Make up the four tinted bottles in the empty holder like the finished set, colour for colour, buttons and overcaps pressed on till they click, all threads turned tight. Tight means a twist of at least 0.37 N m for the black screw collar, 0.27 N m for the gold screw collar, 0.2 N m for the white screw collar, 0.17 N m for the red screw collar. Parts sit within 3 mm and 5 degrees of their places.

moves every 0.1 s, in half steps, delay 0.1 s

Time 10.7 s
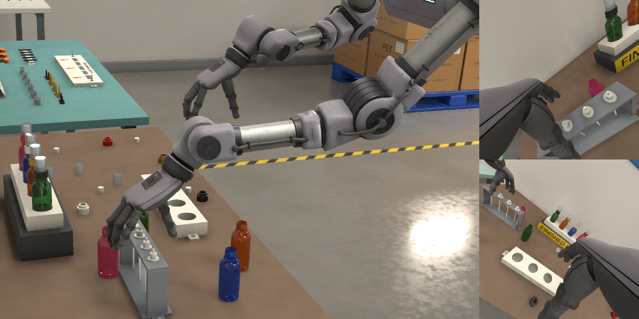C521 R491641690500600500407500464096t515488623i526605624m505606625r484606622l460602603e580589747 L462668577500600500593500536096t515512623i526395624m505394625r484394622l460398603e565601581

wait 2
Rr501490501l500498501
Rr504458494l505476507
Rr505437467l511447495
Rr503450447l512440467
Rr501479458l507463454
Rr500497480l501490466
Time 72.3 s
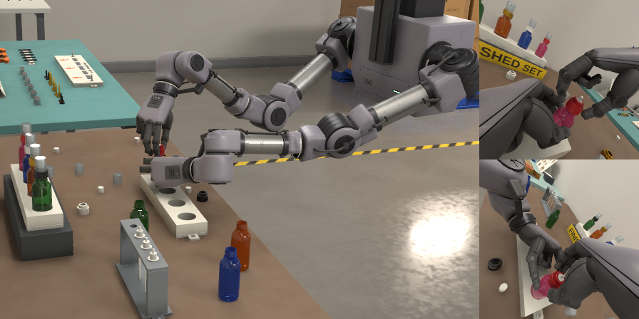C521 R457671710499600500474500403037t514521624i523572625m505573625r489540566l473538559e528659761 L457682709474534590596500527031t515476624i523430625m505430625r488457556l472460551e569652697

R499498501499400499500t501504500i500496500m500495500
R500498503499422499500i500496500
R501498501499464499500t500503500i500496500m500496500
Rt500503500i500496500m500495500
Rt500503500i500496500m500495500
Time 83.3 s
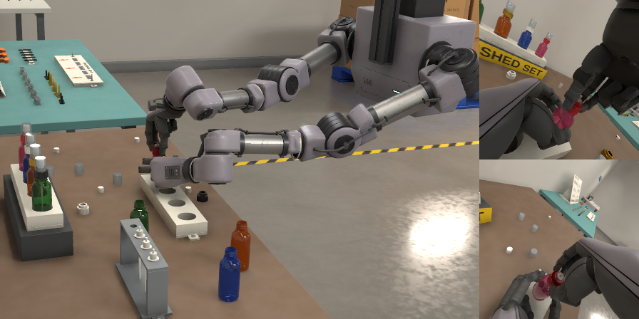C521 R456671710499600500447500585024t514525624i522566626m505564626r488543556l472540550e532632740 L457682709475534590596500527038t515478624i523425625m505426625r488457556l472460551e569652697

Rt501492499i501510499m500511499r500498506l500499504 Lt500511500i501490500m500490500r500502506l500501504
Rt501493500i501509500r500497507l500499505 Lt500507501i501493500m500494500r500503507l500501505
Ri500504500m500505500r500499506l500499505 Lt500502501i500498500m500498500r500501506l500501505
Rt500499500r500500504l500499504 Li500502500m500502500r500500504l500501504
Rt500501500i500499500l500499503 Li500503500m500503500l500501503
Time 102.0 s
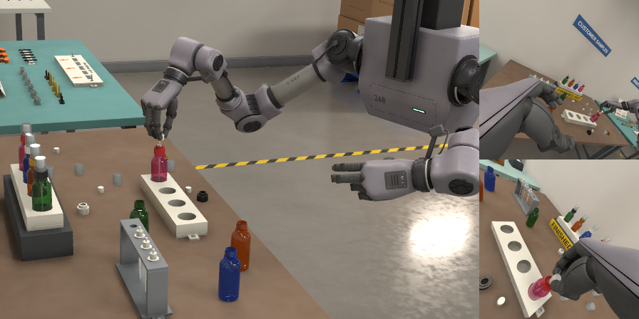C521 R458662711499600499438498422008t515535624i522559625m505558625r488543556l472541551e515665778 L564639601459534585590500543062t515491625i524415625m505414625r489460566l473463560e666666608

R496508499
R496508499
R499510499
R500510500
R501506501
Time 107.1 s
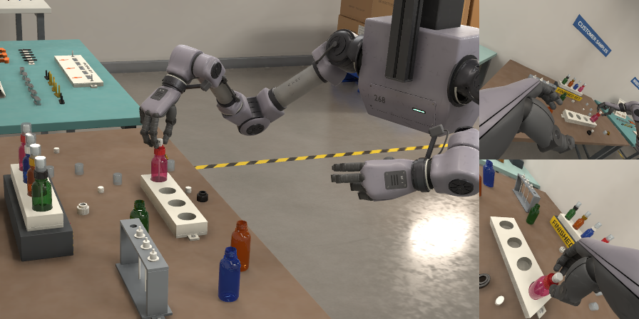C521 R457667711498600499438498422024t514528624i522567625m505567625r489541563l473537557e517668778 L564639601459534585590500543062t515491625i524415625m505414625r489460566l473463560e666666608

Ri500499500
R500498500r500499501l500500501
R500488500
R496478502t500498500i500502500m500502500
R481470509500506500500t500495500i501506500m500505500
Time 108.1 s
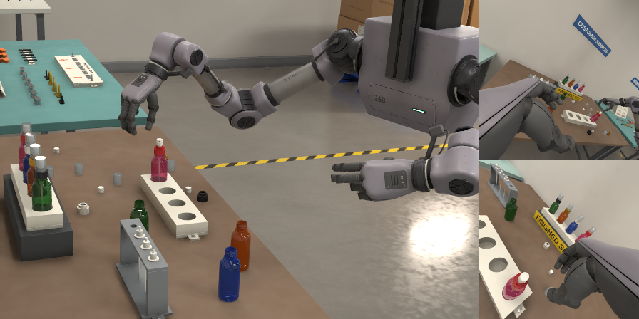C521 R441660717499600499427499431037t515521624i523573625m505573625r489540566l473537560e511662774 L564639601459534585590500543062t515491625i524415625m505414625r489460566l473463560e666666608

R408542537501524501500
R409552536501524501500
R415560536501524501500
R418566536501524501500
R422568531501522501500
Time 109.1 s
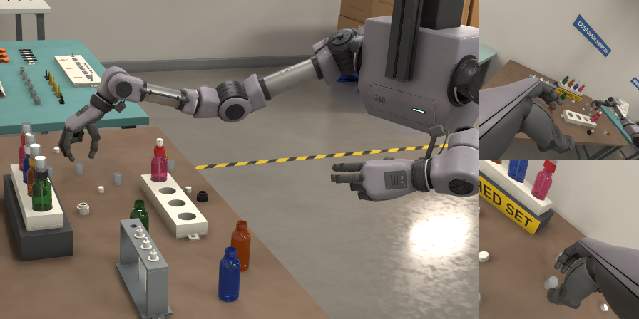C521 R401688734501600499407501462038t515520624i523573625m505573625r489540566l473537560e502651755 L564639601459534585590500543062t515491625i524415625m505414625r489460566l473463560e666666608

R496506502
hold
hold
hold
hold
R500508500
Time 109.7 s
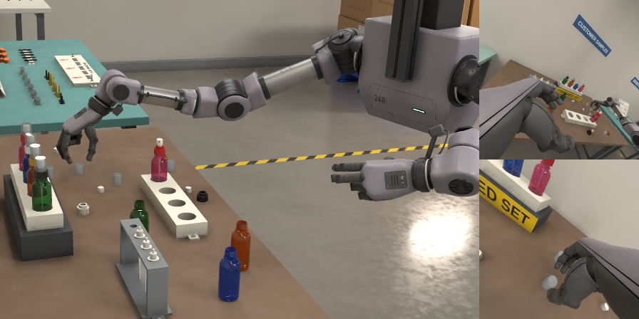C521 R400689734501600500407501463038t515520624i523573625m505573625r489540566l473537560e502649753 L564639601459534585590500543062t515491625i524415625m505414625r489460566l473463560e666666608

R500518500
R500524500500500503500
R501526499t500502500i500499500m500498500
R501520499t500505500i500496500m500495500
R500508500
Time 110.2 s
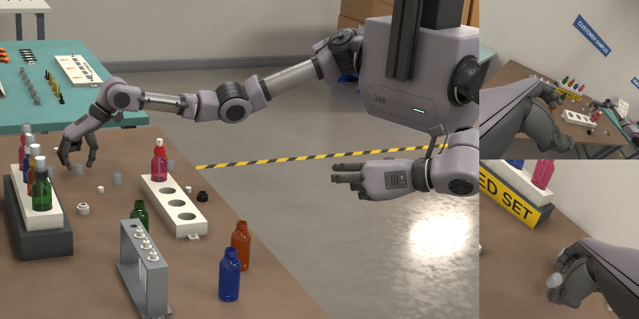C521 R400695734500600500407500463036t515521624i523573625m505572625r489540566l473537560e503651753 L564639601459534585590500543062t515491625i524415625m505414625r489460566l473463560e666666608

Rt500505500i500496500m500495500
R499500501t500504500i500496500m500495500
Rt500504500i500496500m500495500
R500500500t500504500i500496500m500495500
Rt500504500i500496500m500495500
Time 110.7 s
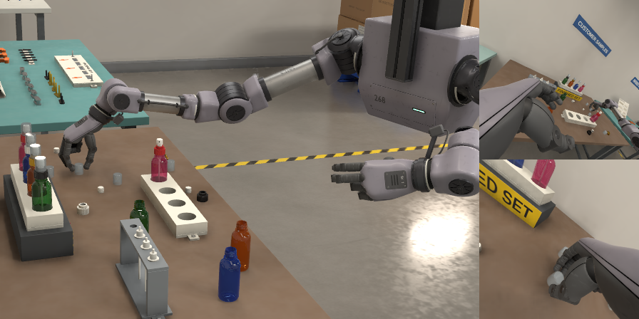C521 R400695734500600500407500463022t515528624i522566625m505564625r489540566l473537560e503651753 L564639601459534585590500543062t515491625i524415625m505414625r489460566l473463560e666666608

Rt500499500i500495500m500499500
Ri500497500m500501500
R500500500t501507498i500499499m500497498
R500492500t501514497i500498499m500494498r500500497l500500498
R500478500t501511498i500498499m500495499
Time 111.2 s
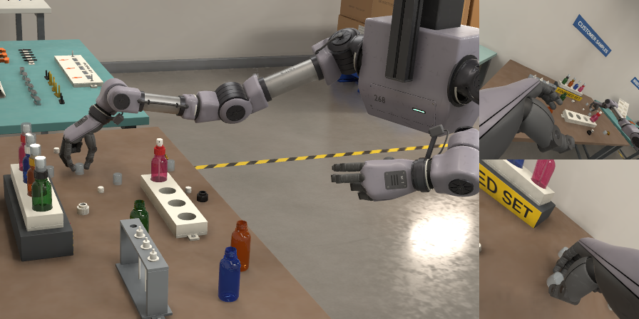C521 R400695734500600500407500463019t515529624i522564625m505562625r489540566l473537559e503651753 L564639601459534585590500543062t515491625i524415625m505414625r489460566l473463560e666666608

R500458500i500496499m500495498r500500497l500500497
R500444500t500509498i500495499m500494498r500500497
R500452500m500494497l500500498
R500468500r500500497l500500498
R500486500r500501497l500500498
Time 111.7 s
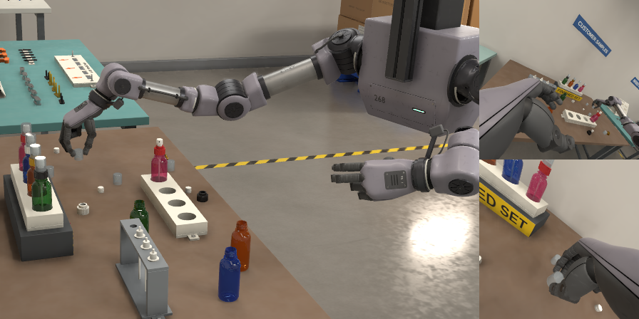C521 R400684734499600500407499463018t515530624i522564625m505562625r489540561l473537556e502649754 L564639601459534585590500543062t515491625i524415625m505414625r489460566l473463560e666666608

hold
Rm500495498r500501498l500501498
hold
R503498500r500501498l500501498
R513488495500496500500
R524476489500490500500
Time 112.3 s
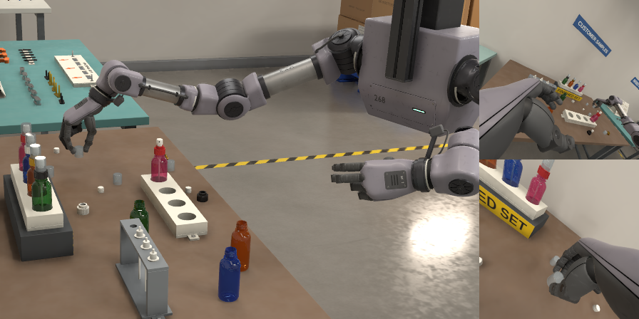C521 R401682734499600500407500463018t515530625i522563625m505562625r488542557l473538552e502649754 L564639601459534585590500543062t515491625i524415625m505414625r489460566l473463560e666666608

R542458481499484499500r500501499l500501499
R560444476499480499500t501511497
R574436470500474500500t501512496i500495498m500494498l500501499
R579436467499470499500t501513496i500494498m500493498
R582440464500470497500t501514496l500501500
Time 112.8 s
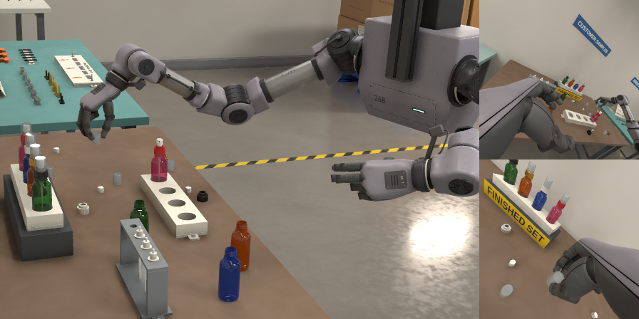C521 R416669728499600500416499446017t515530624i522563625m505562625r488543555l472540551e505655763 L564639601459534585590500543062t515491625i524415625m505414625r489460566l473463560e666666608

R586442463500468497500t501513496m500492497
R589452463500468497500
R592458463499468499500
R592466463497466497500
R589474463498468496500
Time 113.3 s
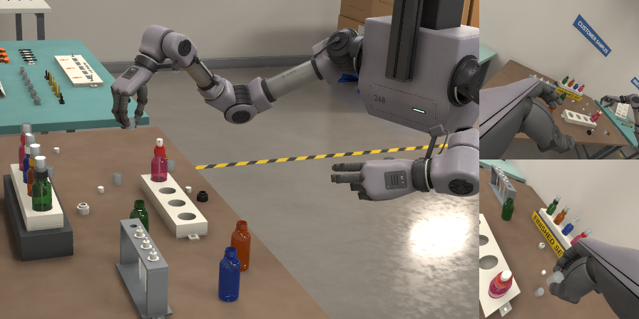C521 R440655718498600500435499424017t515531624i522563625m505562626r488543555l472540551e508657772 L564639601459534585590500543062t515491625i524415625m505414625r489460566l473463560e666666608

R578482466500472497500
R564488472500476497500
R538496483499486499500
R518498492499492499500
R507500498
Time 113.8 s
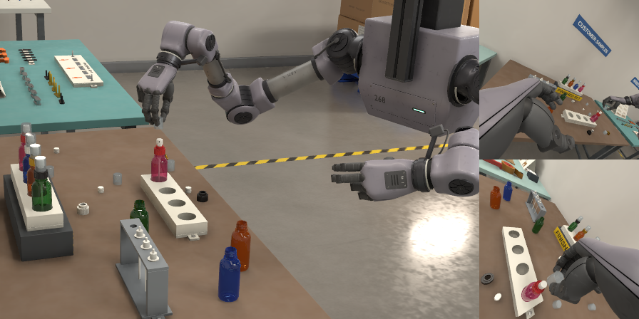C521 R457652711499600500452499412017t515531624i522563625m505562626r488543555l472540551e509658775 L564639601459534585590500543062t515491625i524415625m505414625r489460566l473463560e666666608

R501500499
hold
hold
hold
R501506501496500502500
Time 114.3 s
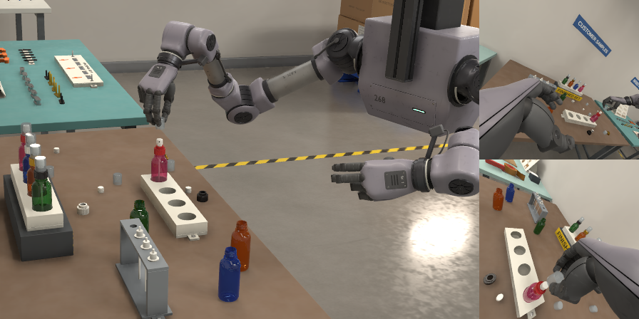C521 R457652711500600500453500412017t515531624i522563625m505562626r488543555l472540551e509658776 L564639601459534585590500543062t515491625i524415625m505414625r489460566l473463560e666666608

R503516503492500503500
R503532506485500508500
R505542507479500511500
R509542508482500511500
R507532507489500506500
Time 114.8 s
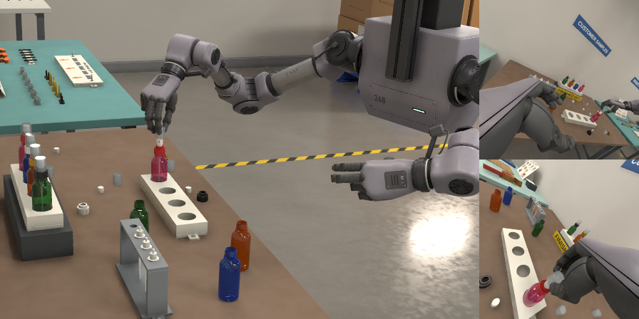C521 R458660712493599487453485413017t515531624i522563625m505562626r488543555l472540551e516654797 L564639602459534585590500543062t515491625i524415625m505414625r489460566l473463560e666666608

R501520501494500503500
R500512500
R500506500
R500504500
R498502496
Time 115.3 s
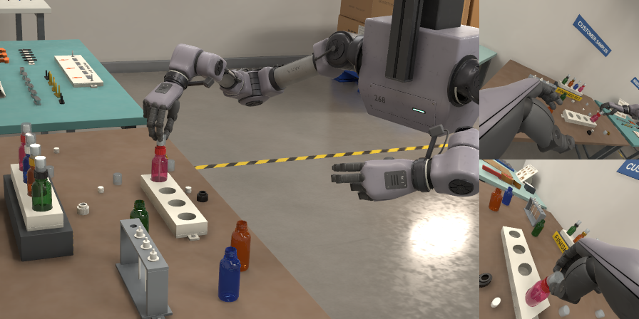C521 R458663712492598484453482413017t515531624i522563625m505562626r488543555l472540551e517653801 L564639601459534585590500543062t515491625i524415625m505414625r489460566l473463560e666666608

R495502493
R494502495506500497500t500513496m500492496
R494504495512500492500
R495506493519500488500
R498506493522500488500
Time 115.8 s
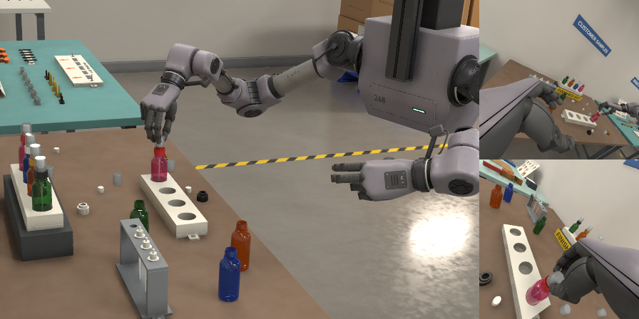C521 R457664711496599490453490412017t515530624i522563625m505562625r488543555l472540551e516659793 L564639602459534585590500543062t515491625i524415625m505414625r489460566l473463560e666666608

R501502496514500494500
hold
R500500503503500500500
hold
hold
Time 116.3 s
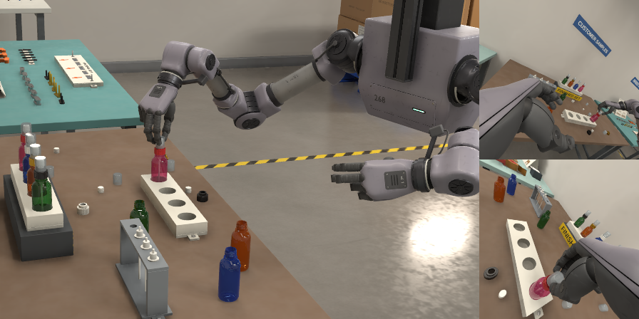C521 R457665711500600499453499412017t515530624i522563625m505562625r488543555l472540551e514664780 L564639602459534585590500543062t515491625i524415625m505414625r489460566l473463560e666666608

hold
hold
R501502501t501516495i499492498m500490496r500500501
R503506500t502527489i499486495m500485493
R504510501t503533485i499483494m500482491
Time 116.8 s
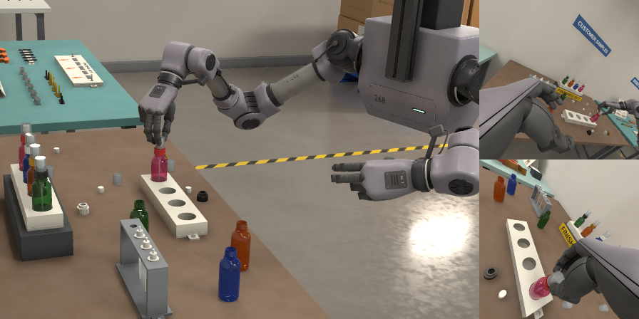C521 R458665711500600499453499412017t515530624i522563625m505561625r488543556l472540551e514664780 L564639601459534585590500543062t515491625i524415625m505414625r489460566l473463560e666666608

R506518503t504534485
R510524504
R514532505m500481491
R514538505m500482492
R516540506
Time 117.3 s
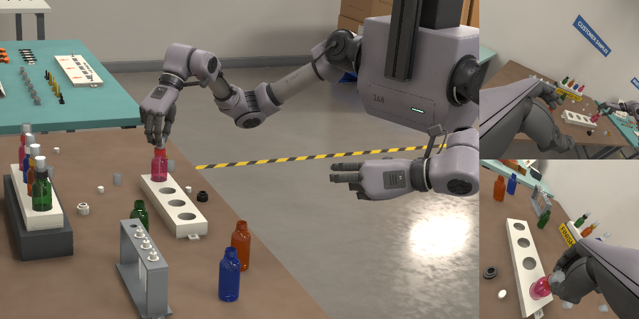C521 R458666711498600499453498412015t513532624i522562625m505562625r488543556l472540551e516664782 L563639601459534585590500543062t515491625i524415625m505414625r489460566l473463560e666666608

R511526502
R507522504
R504510501
R500500500
R496490499
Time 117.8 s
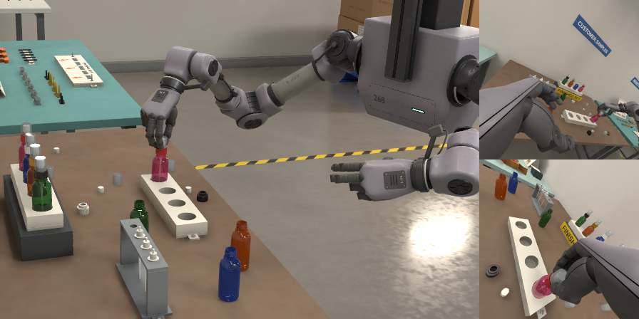C521 R459668711499600499453499412015t513531624i522562625m505560624r488543556l472540551e516665783 L564639601459534585590500543062t515491625i524415625m505414625r489460566l473463560e666666608

R494484497
R494480497t505529488i499486495m500485493r500500499
R496482499
R499486501
R500490500t504524491i499489496m500487494
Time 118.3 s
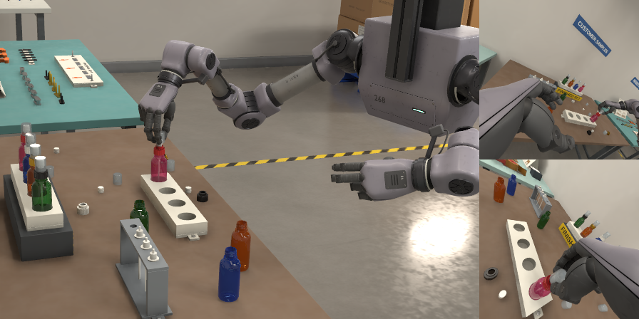C521 R458664711500600499453499412015t514531624i522562625m505561625r488543555l472540551e514664779 L564639601459534585590500543062t515491625i524415625m505414625r489460566l473463560e666666608

hold
hold
Rt503524491
hold
hold
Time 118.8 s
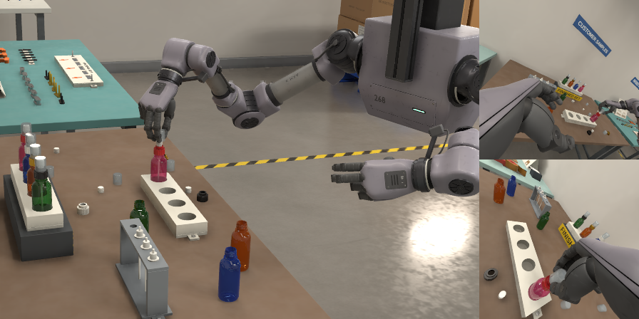C521 R458663711500600499453499412016t515531624i522563625m505561625r488543555l472540551e514663779 L564639601459534585590500543062t515491625i524415625m505414625r489460566l473463560e666666608

hold
Rt502523491m500486493
hold
hold
R500492500
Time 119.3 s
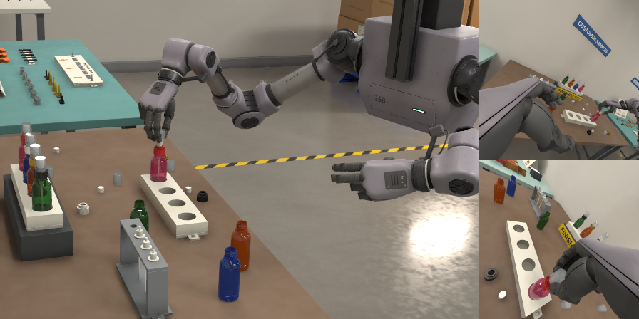C521 R458663711500600499453499412016t514531624i522563625m505561625r488543555l472540551e514663779 L564639601459534585590500543062t515491625i524415625m505414625r489460566l473463560e666666608

R500484500
R499474501497500500500
R497468500t501524491
R497470500496500502500t501527490i499487496m500485493
R500480500494500503500t502530488i499485495m500483491
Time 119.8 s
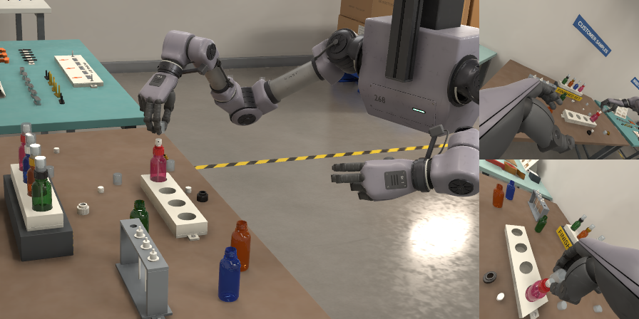C521 R457657711500600498453498412016t514531624i522563625m505561625r488543555l472540551e512661779 L564639602459534585590500543062t515491625i524415625m505414625r489460566l473463560e666666608

R500490500t504533486i499484494m500481490
R500496500t505534485
hold
R500500500
hold
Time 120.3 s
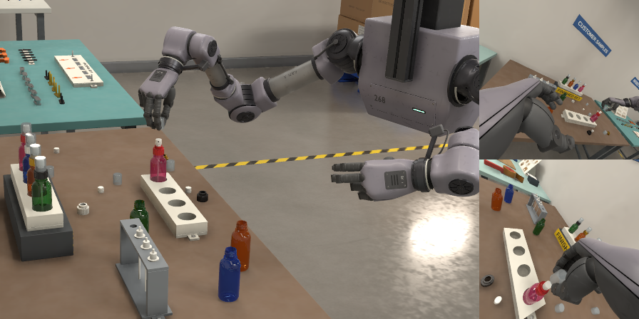C521 R457655710498600496452496412015t511531624i522561625m505561625r488543555l472540551e511659781 L564639601459534585590500543062t515491625i524415625m505414625r489460566l473463560e666666608

hold
hold
R500506500499500501500
R499516501494500503500t507534485m500481489
R499532504486500509500
R502542507479500514500
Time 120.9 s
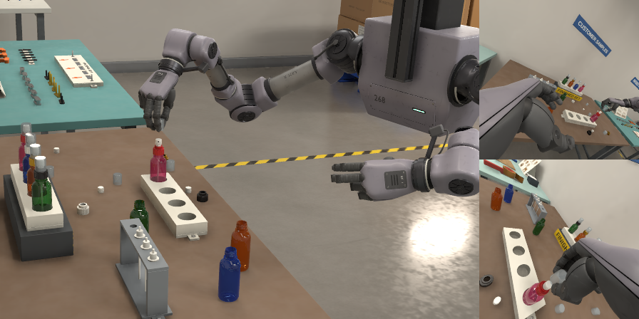C521 R457656711497600494453494412015t511531624i522561625m505561625r488543555l472540551e512659783 L564639601459534585590500543062t515491625i524415625m505414625r489460566l473463560e666666608

R505542507482500511500
R504534504487500505500
R503522500
R501512501
R499506501
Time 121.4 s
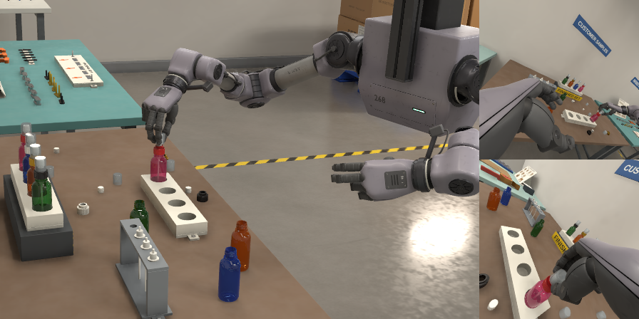C521 R457666711490598482453479414015t512531624i522561625m505561624r488543555l472540551e519654801 L564639601459534585590500543062t515491625i524415625m505414625r489460566l473463560e666666608

R499504501
R498502496
R495502493
R495504493507500498500t507534485i499486495m500480489
R497504494514500494500
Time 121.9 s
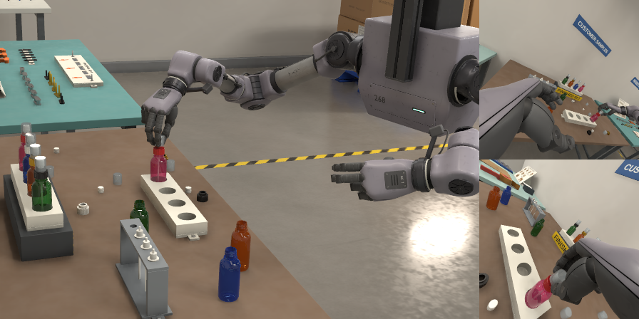C521 R457667711491598482453479414015t512531624i522561625m505561624r488543555l472540551e519656800 L564639601459534585590500543062t515491625i524415625m505414625r489460566l473463560e666666608

R498504496518500489500
R498506496521500489500
R500504497515500492500
hold
hold
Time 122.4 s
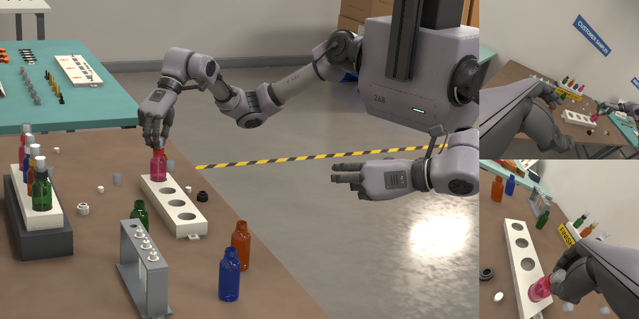C521 R457668710498600496452496412015t514531624i522562625m505560624r488543555l472540551e516664783 L564639601459534585590500543062t515491625i524415625m505414625r489460566l473463560e666666608

hold
hold
R501504501t504526490i499489496m500485492
Rt501509498i500496499m500495498
Rt500499500i500501500m500501500
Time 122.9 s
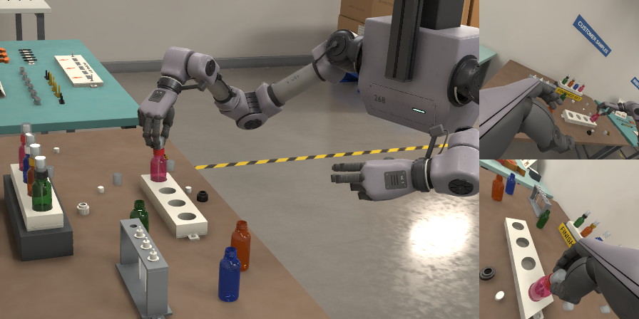C521 R457668710498600497452496412015t514531624i522562625m505560624r488543555l472540551e516665782 L564639601459534585590500543062t515491625i524415625m505414625r489460566l473463560e666666608

hold
Ri500501500m500501500
R500502500t500499500
Rt500497500i500503500m500503500
Rt500493500i501507500m500507500r500499503l500499502
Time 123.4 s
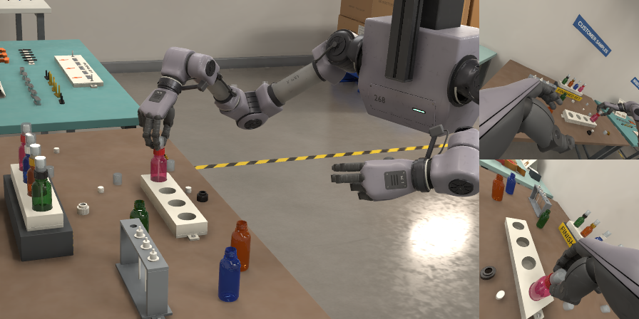C521 R457668710498600497452496412020t514528624i522564625m505563624r488543555l472540551e516665782 L564639601459534585590500543062t515491625i524415625m505414625r489460566l473463560e666666608

Rt501494500i501508500m500509500r500499505l500499504
Rt501497500i500504500m500505501r500499505l500499504
Rr500499506l500499505
R500498500r500499505
R500492500r500499504l500499503
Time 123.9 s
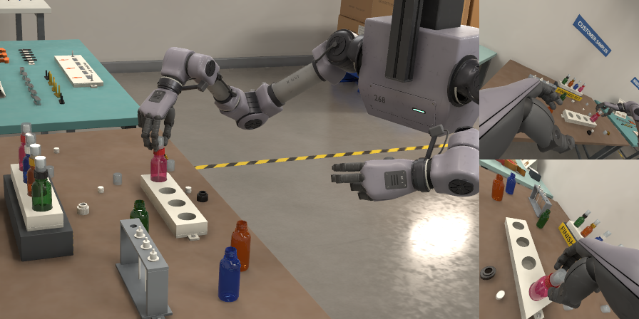C521 R457668710498600497452496412034t515522624i523571625m505571625r488541561l473539556e516665782 L564639601459534585590500543062t515491625i524415625m505414625r489460566l473463560e666666608

R500464503l500499502
R500438508501500499500r500500501
R504452523504500498500r500500501
R507484534506500497500
R507506528
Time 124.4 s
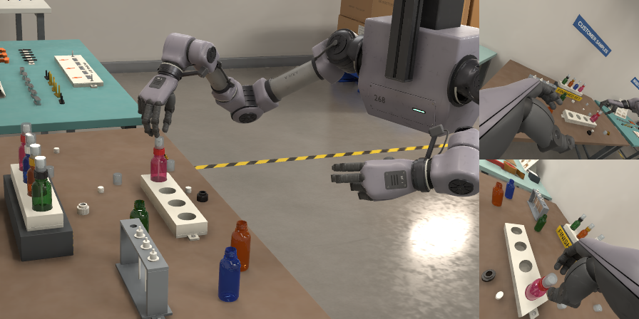C521 R457659713499600498452498412033t515522624i523571625m505571625r489540566l473538559e512659784 L564639601459534585590500543062t515491625i524415625m505414625r489460566l473463560e666666608

R502514510501500499500
R503520500
R506524500
R512534505
R517546508i500503502
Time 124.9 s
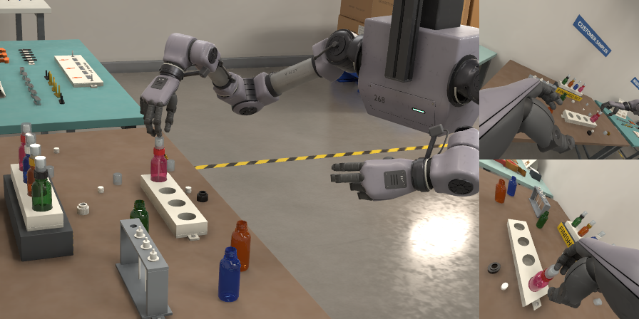C521 R458661716499600499452499412032t515522624i522569624m505571625r489540566l473538559e514656791 L563639601459534585590500543062t515491625i524415625m505414625r489460566l473463560e666666608

R519552509
R520558511i500505503
R522560512i501507504
R520556511i501508505
R513540509i501510506
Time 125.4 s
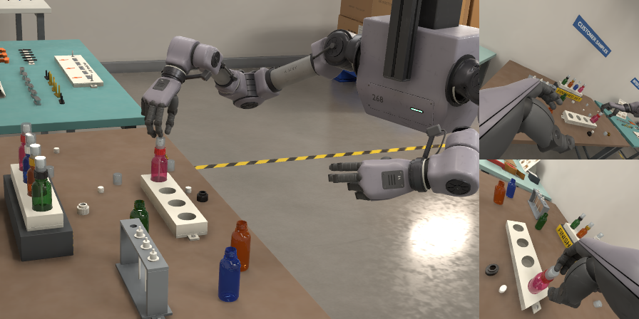C521 R458662716497600495452494412030t515522624i522565622m505571625r489540566l473538559e515654797 L562639601459534585590500543062t515491625i524415625m505414625r489460566l473463560e666666609

R506524508i501512506
R502510504i501512504
R499496499
R497490494
R498488490
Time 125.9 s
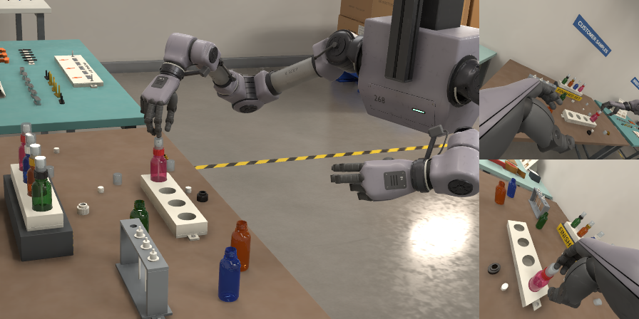C521 R458660716500600498452498412036t515522624i523576628m505571625r489540566l473538559e513656791 L564639602459534585590500543062t515491625i524415625m505414625r489460566l473463560e666666608

R495492479i500495498
R495502468i499493498
R498516473
R498528490t500501500i499494499m500498500
R500530503t500504500i499493499m500495500
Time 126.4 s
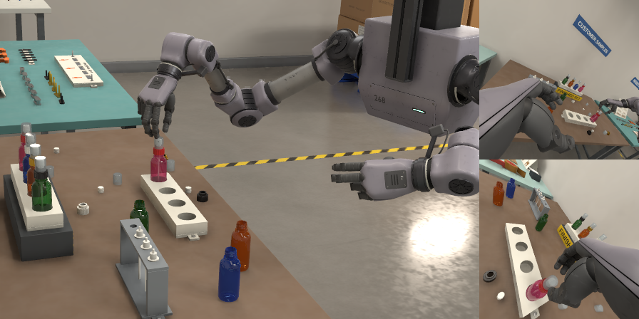C521 R457660710500600500452500412034t515522624i523572626m505571625r489540566l473538559e512662777 L564638601459534585590500543062t515491625i524415625m505414625r489460566l473463560e666666608

R501526501i499494500m500495500
R501514499t500504500i500495500m500495500
Rt500504500i500495500m500495500
R499500501t500504500i499494500m500495500
Rt500504500i499495500m500495500
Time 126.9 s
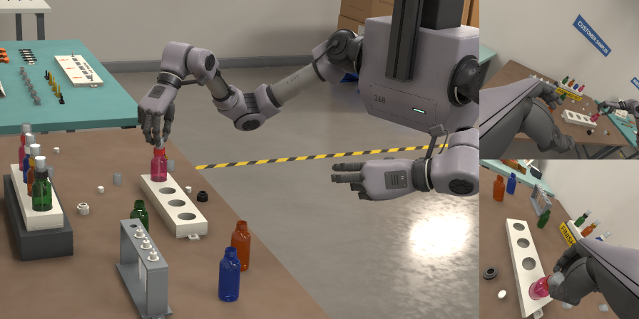C521 R457665710500600500452500412021t515527624i522563625m505564625r489540566l473538559e514664778 L564639601459534585590500543062t515491625i524415625m505414625r489460566l473463560e666666608

Rt500502499i500499499m500499499
Rt501508498i500497498m500497498r500500498l500500499
R500496500t502514496i500495498m500495497r500500497l500500497
R500488500t501515496i499493498m500494497
R500488500m500493497r500500497l500500498
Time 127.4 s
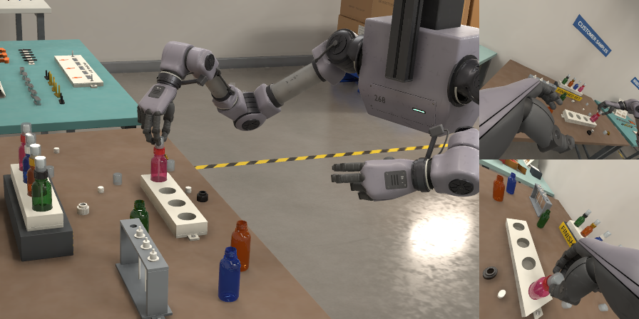C521 R457665711500600500452500412018t515529624i522561625m505561625r489540564l473538558e514664778 L564639601459534585590500543062t515491625i524415625m505414625r489460566l473463560e666666608

R500492500i499492498r500500497l500500498
R500494500l500500498
Rr500500497l500500498
hold
Rr500501497l500501498
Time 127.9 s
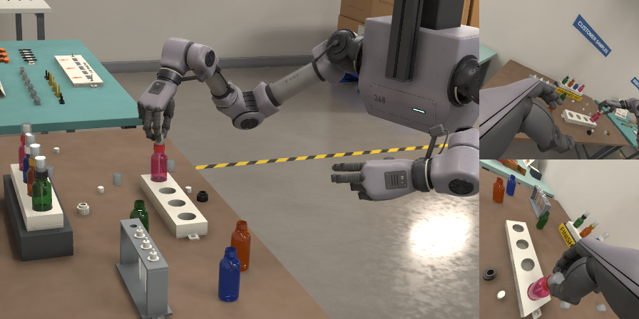C521 R457663711500600500452500412017t515529624i522561625m505561625r489540560l473538555e513663778 L564639601459534585590500543062t515491625i524415625m505414625r489460566l473463560e666666608

hold
hold
R500508500m500494498r500501499l500501498
R500516500
R500516500
